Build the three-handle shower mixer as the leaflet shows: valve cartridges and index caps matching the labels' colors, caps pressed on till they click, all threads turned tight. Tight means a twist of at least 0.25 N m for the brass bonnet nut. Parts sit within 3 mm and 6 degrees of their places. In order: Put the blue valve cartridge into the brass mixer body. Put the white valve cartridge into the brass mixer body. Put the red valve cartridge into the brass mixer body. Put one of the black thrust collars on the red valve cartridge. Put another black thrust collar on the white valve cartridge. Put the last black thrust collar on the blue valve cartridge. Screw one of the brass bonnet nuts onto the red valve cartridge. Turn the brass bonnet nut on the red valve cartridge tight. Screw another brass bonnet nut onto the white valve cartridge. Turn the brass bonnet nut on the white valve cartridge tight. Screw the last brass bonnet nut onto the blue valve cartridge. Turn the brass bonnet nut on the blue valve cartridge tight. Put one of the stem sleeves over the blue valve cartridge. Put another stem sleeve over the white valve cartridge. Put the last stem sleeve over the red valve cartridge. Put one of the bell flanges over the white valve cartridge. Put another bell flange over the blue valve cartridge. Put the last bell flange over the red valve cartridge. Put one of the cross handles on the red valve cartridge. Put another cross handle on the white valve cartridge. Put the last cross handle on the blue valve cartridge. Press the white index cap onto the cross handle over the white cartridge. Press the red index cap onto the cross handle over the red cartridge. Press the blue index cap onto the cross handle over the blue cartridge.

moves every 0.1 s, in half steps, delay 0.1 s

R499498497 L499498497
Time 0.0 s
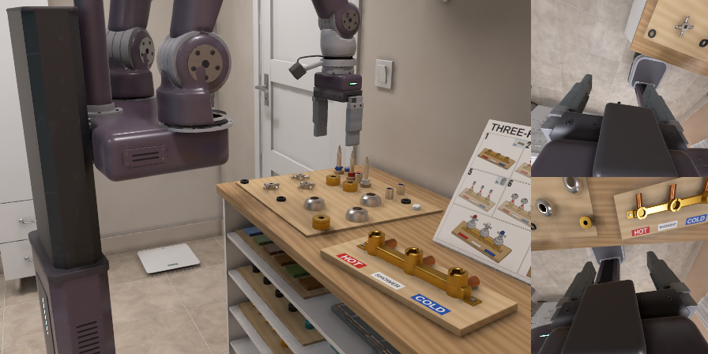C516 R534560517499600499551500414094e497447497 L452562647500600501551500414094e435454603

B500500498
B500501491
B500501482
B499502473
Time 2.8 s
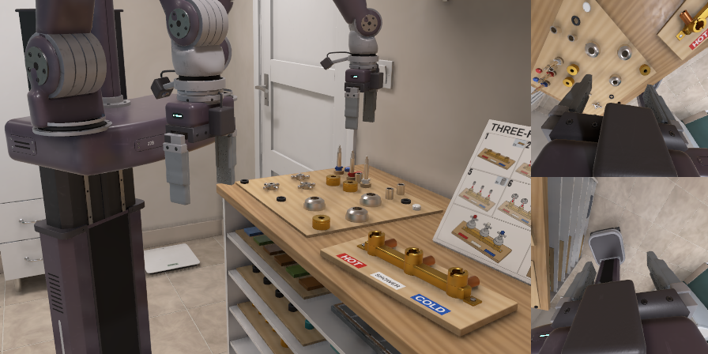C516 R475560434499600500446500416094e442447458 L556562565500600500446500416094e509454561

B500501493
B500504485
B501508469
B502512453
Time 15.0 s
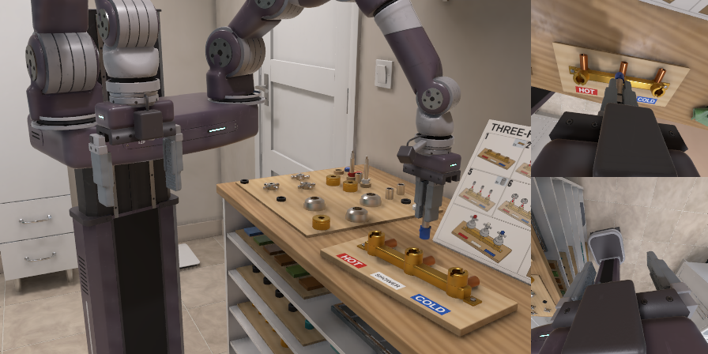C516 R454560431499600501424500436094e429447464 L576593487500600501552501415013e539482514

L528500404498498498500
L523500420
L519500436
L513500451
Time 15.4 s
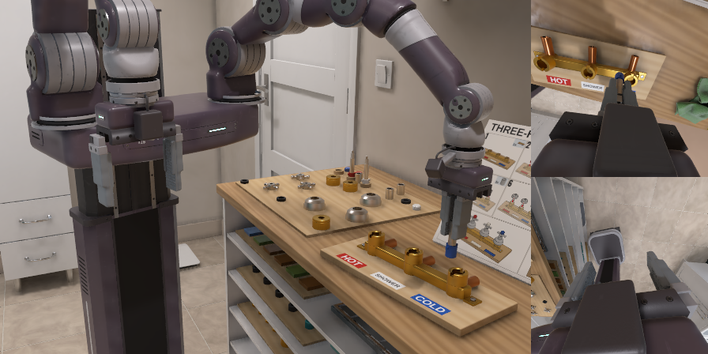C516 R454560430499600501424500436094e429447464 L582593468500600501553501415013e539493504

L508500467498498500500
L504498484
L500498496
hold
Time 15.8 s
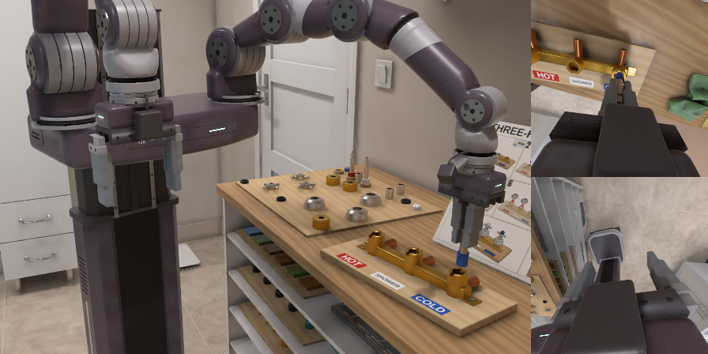C516 R454560431499600501424500436094e429447464 L584593462500600501554501416013e540499501

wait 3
L496498502
L496498504
hold
hold
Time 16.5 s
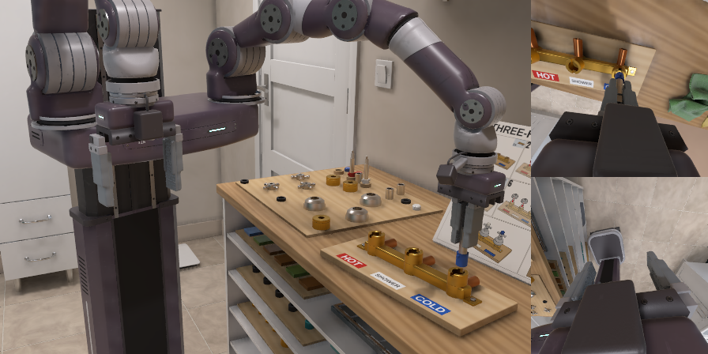C516 R454560431499600501424500436094e429447464 L583593462500600500554500416013e540499501

hold
L494502499
L490508497
L490512499
L494512499
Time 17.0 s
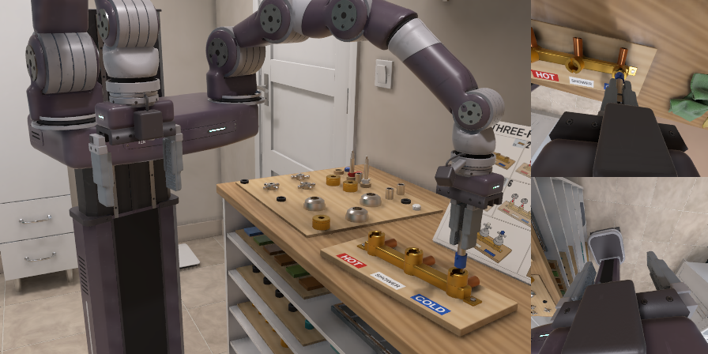C516 R454560431499600501424500436094e429447464 L583594461500600500554500416013e539499500

L498512502
L498512502
L498514502
L498514502
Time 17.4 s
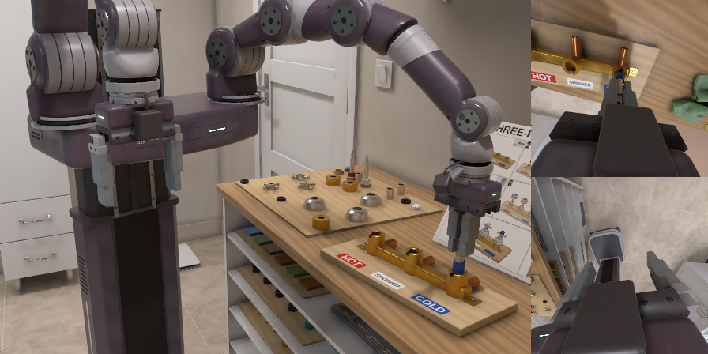C516 R454560431499600501424500436094e429447464 L582598461500600500554501416013e540501500

L498514502
L498512502
hold
hold
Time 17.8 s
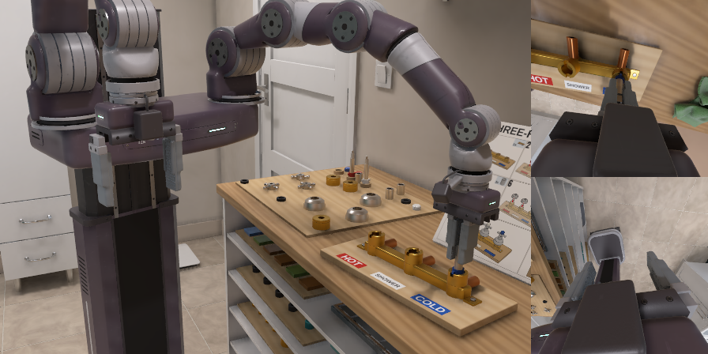C516 R454560431499600501424500436094e429447464 L582601461500600500554500416013e540504499

hold
L498498502500502500525
hold
hold
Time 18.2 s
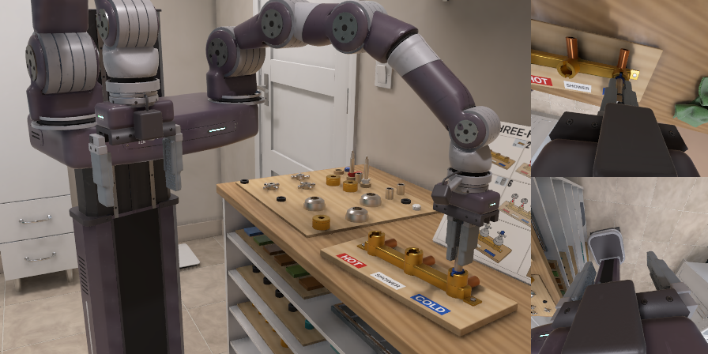C516 R454560431499600501424500436094e429447464 L582601461500600500554500416028e540504499

hold
hold
hold
L498470502
L500440502
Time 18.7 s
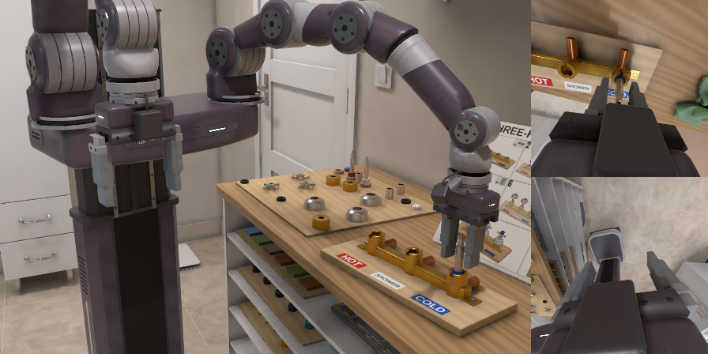C516 R454560431499600501424500436094e429447464 L582601461499600501553501415038e540504499

L499416510
L495408524
L494430558
L492462592
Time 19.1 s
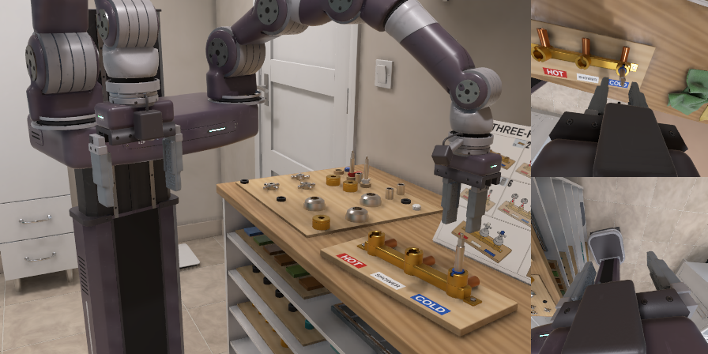C516 R454560431499600501424500436094e429447464 L582584465500600500553500415038e538491502

L490486610
L490494614
L490496614
L490496614
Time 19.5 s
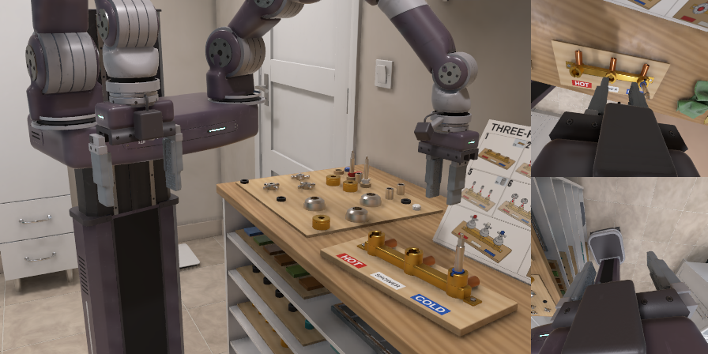C516 R454560431499600501424500436094e429447464 L581581488500600500553500415038e537478514

L490496614
L490496614
L490496614
L490496614500500500500
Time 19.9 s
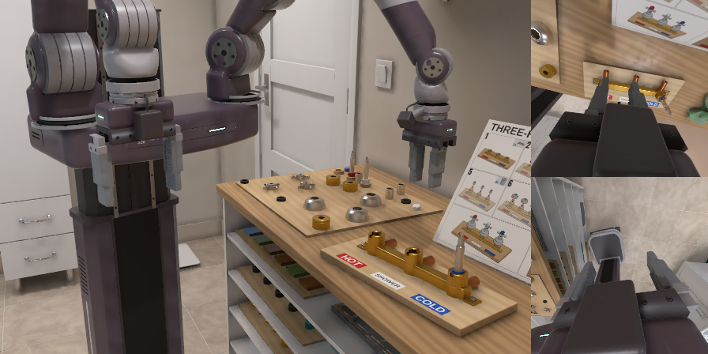C516 R454560431499600501424500436094e429447464 L579581511500600500553500415038e537471527

L490498614
L490498614
Re500502500 L490500614e508488561
L490504614
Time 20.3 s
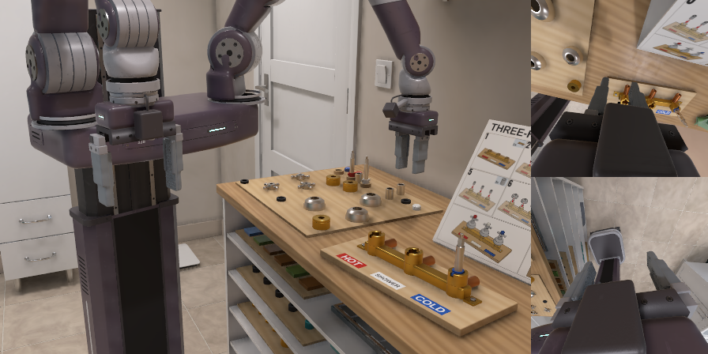C516 R454560431499600501424500436094e429447464 L578581535500600499553499415038e537467541

L490508614
L490508614
L490510614
L490512614
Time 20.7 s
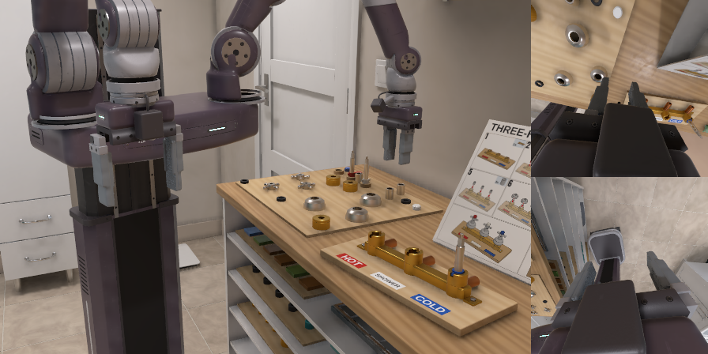C516 R454560431499600501424500436094e429447464 L577582559500600499553499415038e538467555

L490514614
L490514612
L490512612
L490512612
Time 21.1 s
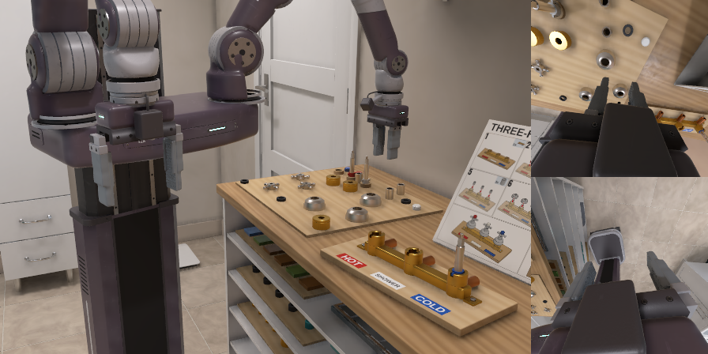C516 R454560431499600501424500436094e429447464 L575586583500600499553499415038e538470569

L490514612
L490514612
L491512606
L492510598
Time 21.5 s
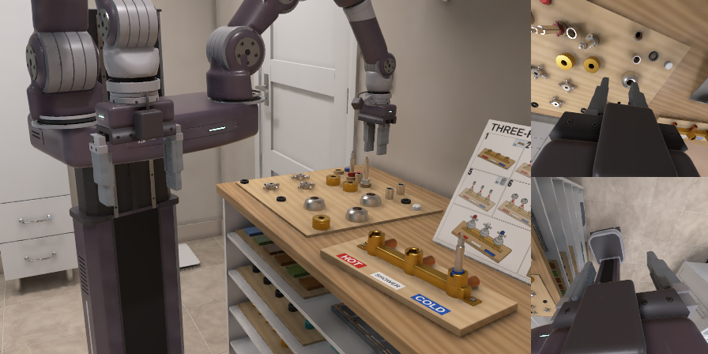C516 R454560431499600501424500436094e429447464 L574589606500600499553499415038e537476583

L493508584
L493508568
L495506550
L496504534
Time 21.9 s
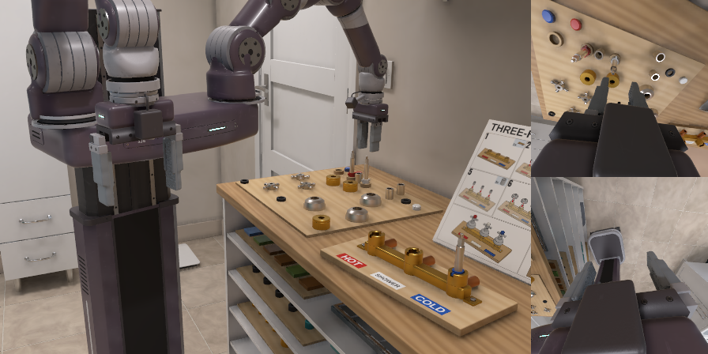C516 R454560431499600501424500436094e429447464 L573591623500600500553500415038e536482593

L498500516
L497498506
hold
hold
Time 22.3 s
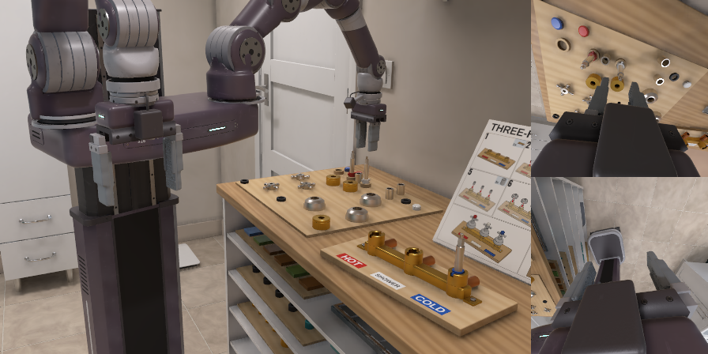C516 R454560431499600501424500436094e429447464 L572591626500600500553500415038e535484596

hold
hold
L500498498
L500498496
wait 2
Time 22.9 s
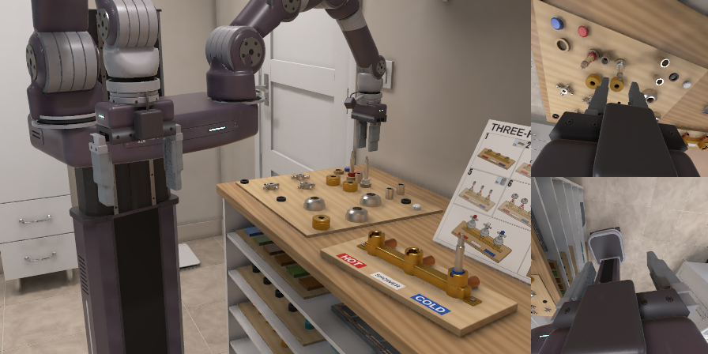C516 R454560431499600501424500436094e429447464 L573591626500600500553500415038e535484595

L498498500
hold
L500510500
L500528500
L500544500
L500552500
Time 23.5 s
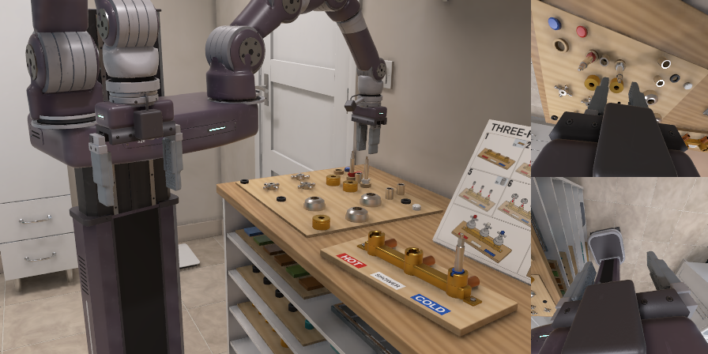C516 R454560431499600501424500436094e429447464 L573594626500600500553500415038e536486596

L498550500
L498544500
L498534500
L498526498
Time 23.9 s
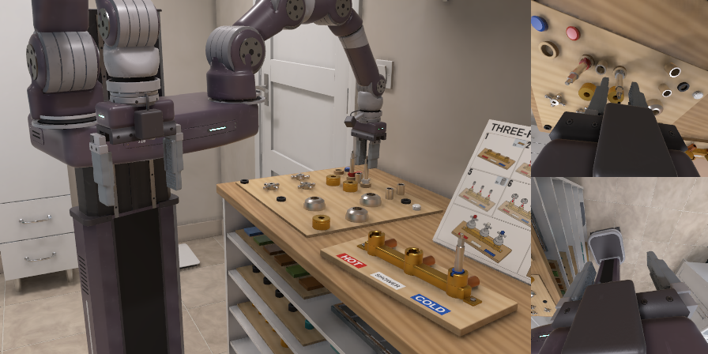C516 R454560431499600501424500436094e429447464 L573605626500600500553500415038e539495598

L496516498
L498504500500500500500
L498498500
hold
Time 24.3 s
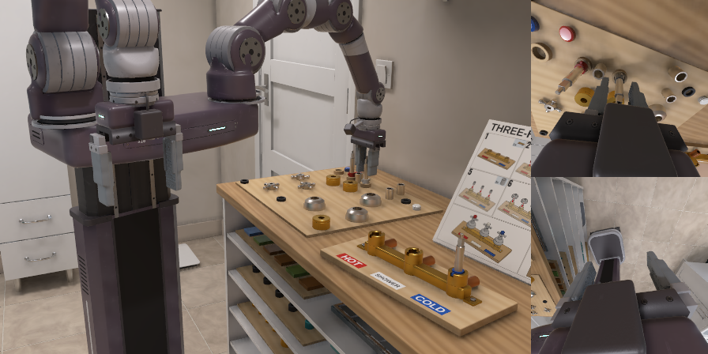C516 R454560431499600501424500436094e429447464 L573610626500600500553500415038e539498599

L498498498500500500462
hold
L498498500
hold
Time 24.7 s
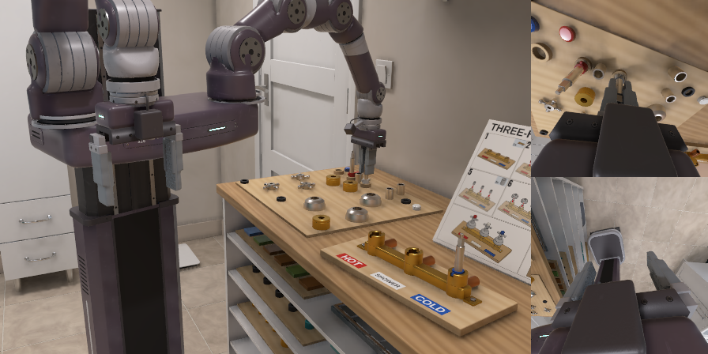C516 R454560431499600501424500436094e429447464 L573609626500600500553500415013e539498598

hold
hold
L498472500
L498446496
L497430474500498500500
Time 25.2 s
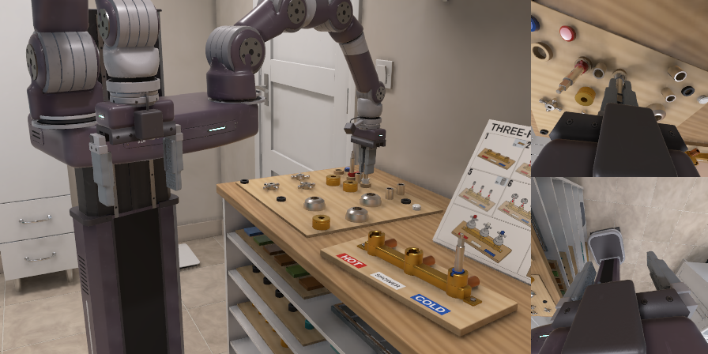C516 R454560431499600501424500436094e429447464 L573608626500600500553500415014e539496598

L496430445
L497450417498498500500
L497472397498498500500
L497484391
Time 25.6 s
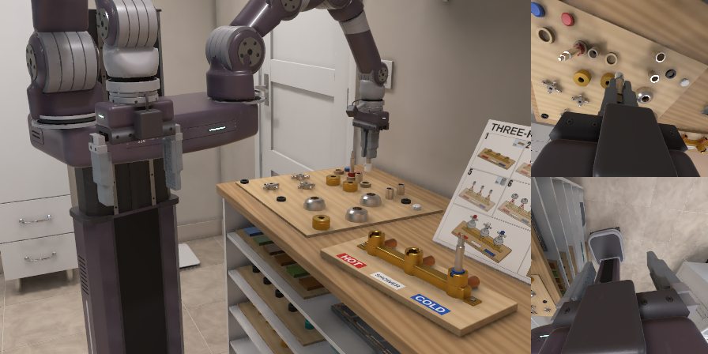C516 R454560431499600500423500436094e429447464 L573595618500600501554500416014e537483591

L498486389498496502500
L496486389
L496486389500496500500
L494486389
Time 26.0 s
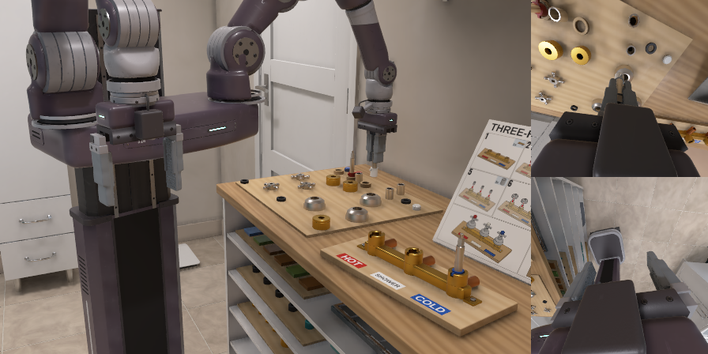C516 R454560431499600500424500436094e429447464 L572592593500600500556500417014e539476577

L496486389498498500500
L496488389498498500500
L495490391498496500500
L496490389
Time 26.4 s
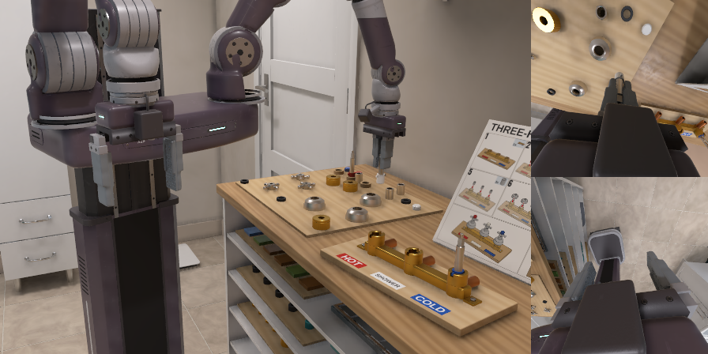C516 R454560431499600501424500436094e429447464 L572590569500600501558501418014e540471563

L496494389498496500500
L496498389
L496500389498498500500
L496502389498498500500
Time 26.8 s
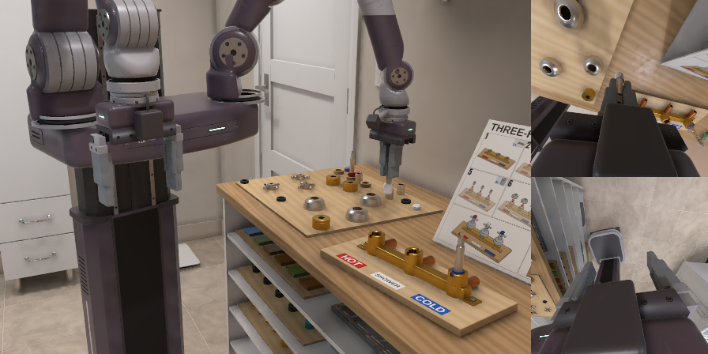C516 R454560431499600500424500436094e429447464 L571589546500600501560501420014e539470547

L496504389498496500500
L496504389
L496504389496496500500
L498506389
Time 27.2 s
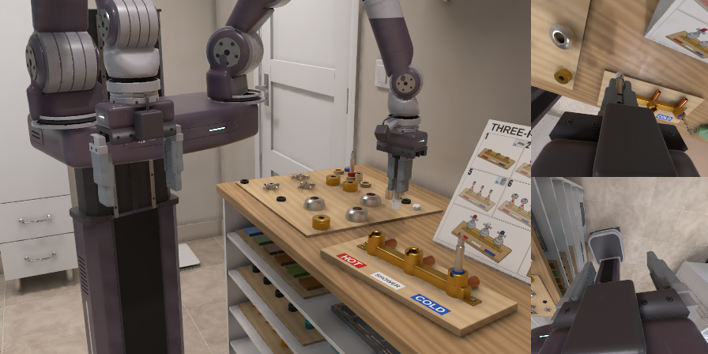C516 R454560431499600501424500436094e429447464 L570590522500600501562501421014e539472532

L495506391498498500500
L497504395498498498500
L496504403498498498500
L496504419498498500500
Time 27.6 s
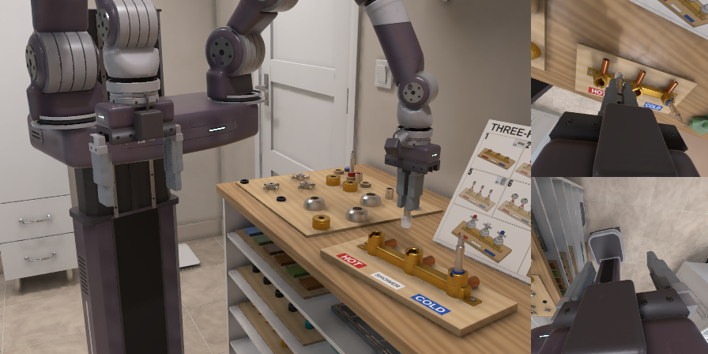C516 R454560431499600501424500436094e429447464 L570592499500600501563501423014e537476519

L497502435498498500500
L497500453498498500500
L497500468
L500500482
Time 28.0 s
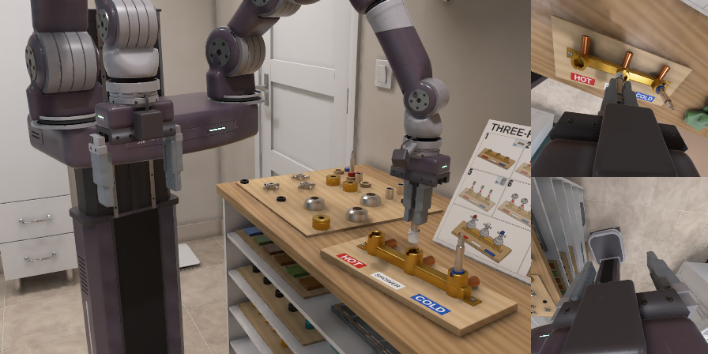C516 R454560431499600501424500436094e429447464 L569593485500600501565501424014e535480511

L499498494
hold
hold
hold
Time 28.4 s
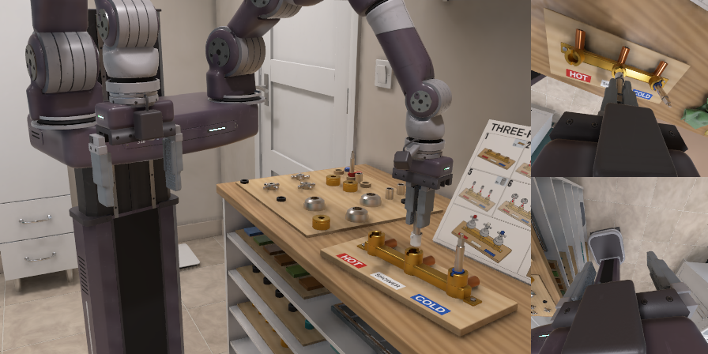C516 R454560431499600501424500436094e429447464 L569593483500600500565500424014e535481510

hold
L498498502
L498498504
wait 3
L498504500
L496512500500498500500
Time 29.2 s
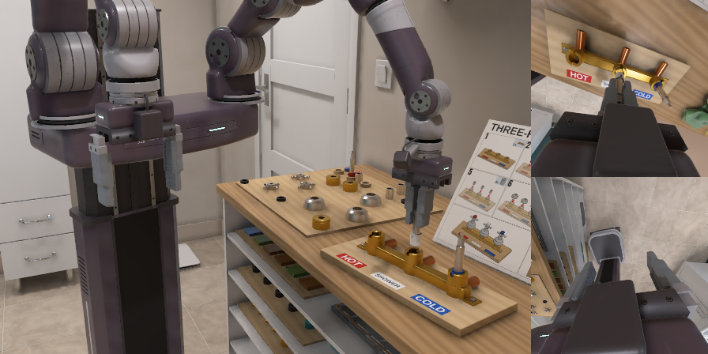C516 R454560431499600501424500436094e429447464 L569593483500600500565500424014e535481510

L496514502
L498514502
L500514502
L498514502
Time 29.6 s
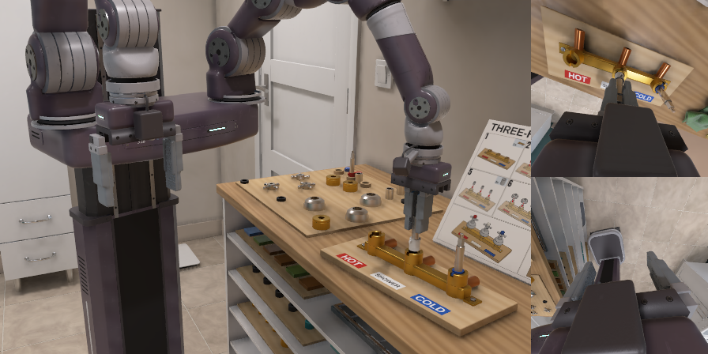C516 R454560431499600501424500436094e429447464 L569596483500600500565500424014e536483509

L498512502
L498514500
L498514500
L498512500
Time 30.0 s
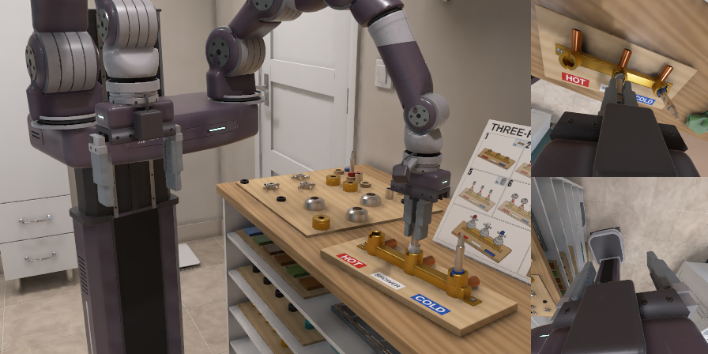C516 R454560431499600501424500436094e429447464 L569600483500600500565500424014e537486508

hold
L498500502
hold
hold
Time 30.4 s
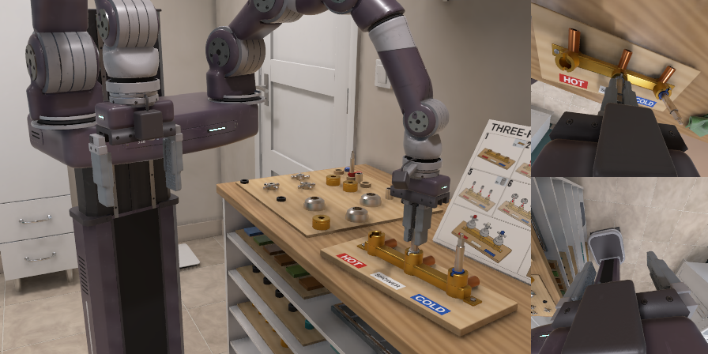C516 R454560431499600501424500436094e429447464 L569601483500600500565500424014e537487508

L500498502500500500525
hold
hold
hold
hold
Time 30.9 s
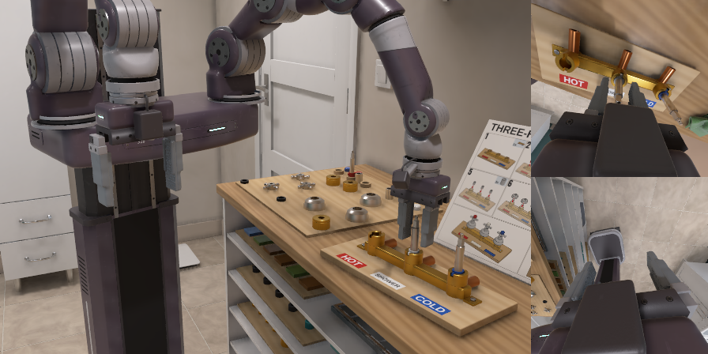C516 R454560431499600501424500436094e429447464 L569601483500600500565500424039e538487508

hold
L498472502
L498444502
L497418508
L498410522500502500500
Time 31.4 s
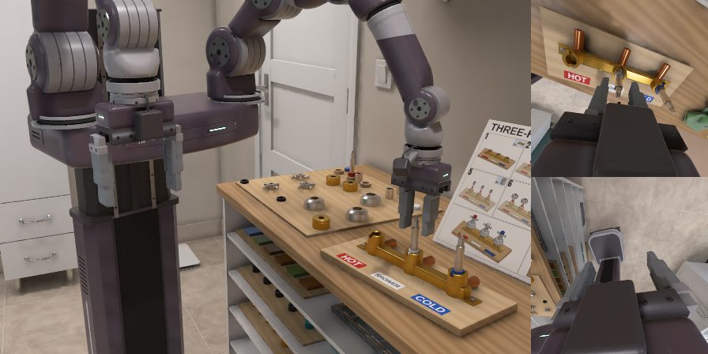C516 R454560431499600501424500436094e429447464 L569594483500600500565500424039e536483509

L496430554500504500500
L495462588500504500500
L495486606502504502500
L496494610502506502500
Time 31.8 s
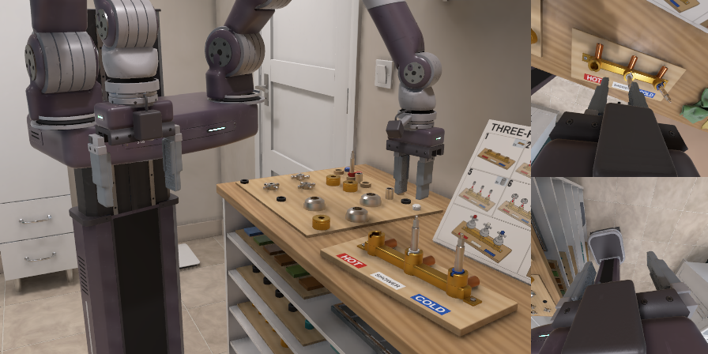C516 R454560431499600501424500436094e429447464 L569582496501600499563499423039e532470518

L494496612502506500500
L494496610502506500500
L494496610502506500500
L492496612502506500500
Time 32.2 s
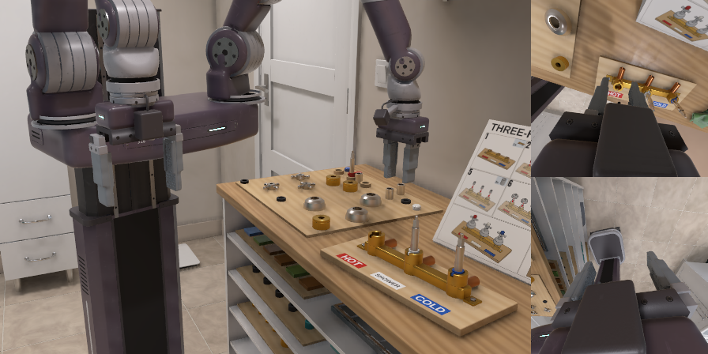C516 R454560431499600501424500436094e429447464 L568581520500600499560499420039e533466531

L492498612502506500500
L494498612502506500500
L494498612502506500500
L494498610502506500500
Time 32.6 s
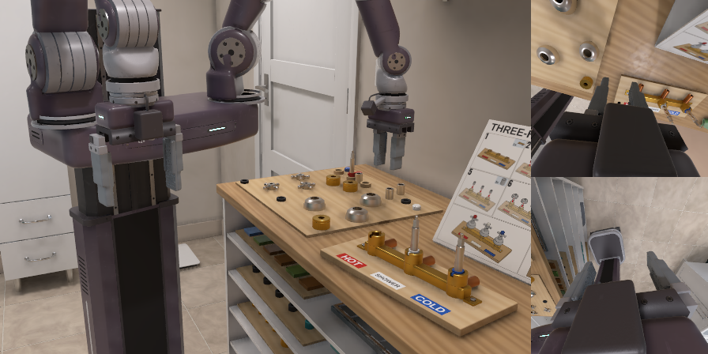C516 R454560431499600501424500436094e429447464 L568581543500600499556499417039e533463545

L492502610502506500500
L492504612502506500500
L494506612502506500500
L494508610502506500500
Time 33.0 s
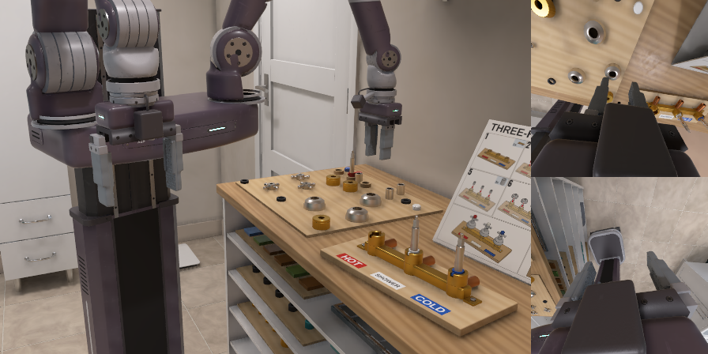C516 R454560431499600501424500436094e429447464 L567581567500600499553499415039e533464559

L494512610502506500500
L494514610
L494514610502504500500
L492512610502506500500
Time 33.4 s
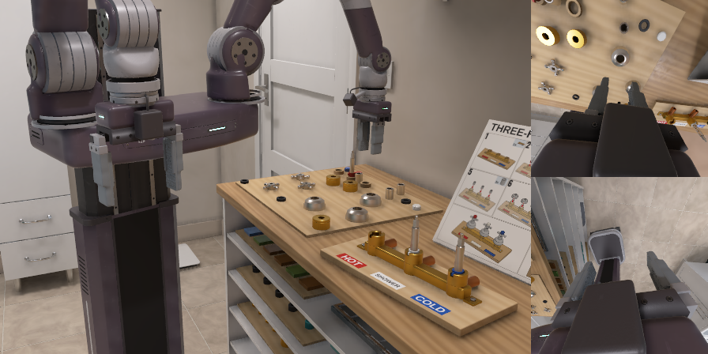C516 R454560431499600501424500436094e429447464 L567584590500600498550499413039e533467573

L492514610504506498500
L494514610504506498500
L494514610502506500500
L495514608502506500500
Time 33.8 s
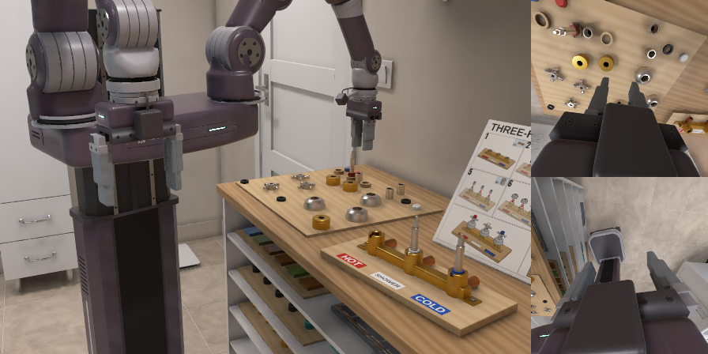C516 R454560431499600501424500436094e429447464 L566587613500600499546499411039e532474587

L495514604502506500500
L494512594502506500500
L494510578
L495506564502502498500
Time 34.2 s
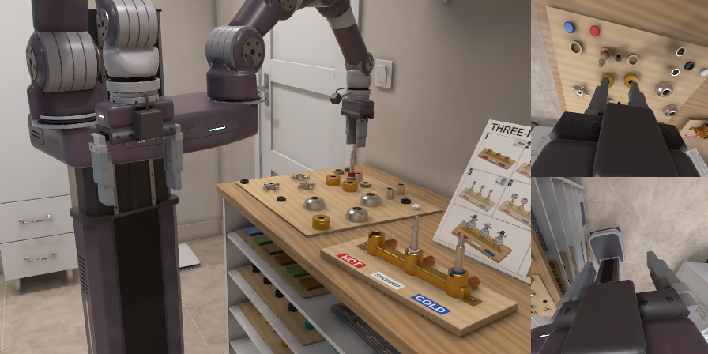C516 R454560431499600501424500436094e429447464 L565590634499600499542499409039e531483599

L497504548502502498500
L497502532
L498502516502502500500
hold
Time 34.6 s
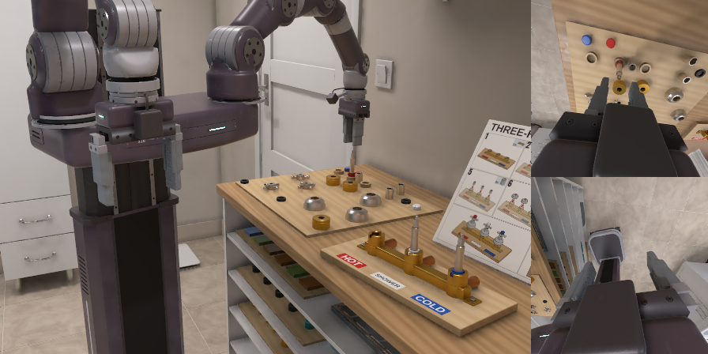C516 R454560431499600501424500436094e429447464 L565591643500600499541499409039e530488605

hold
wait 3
L498498498
L500498496
hold
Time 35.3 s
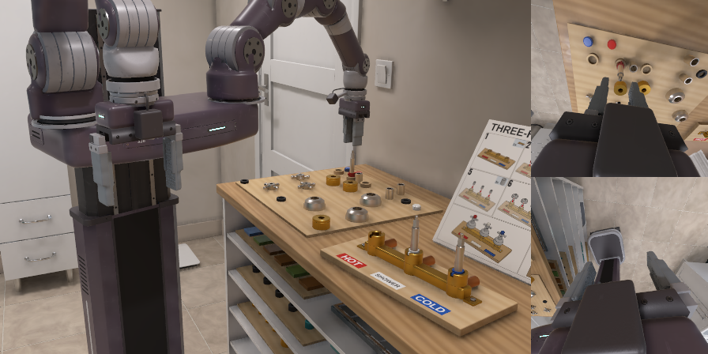C516 R454560431499600501424500436094e429447464 L565592643500600500540500408039e530489605

hold
hold
L498518500
L500540500
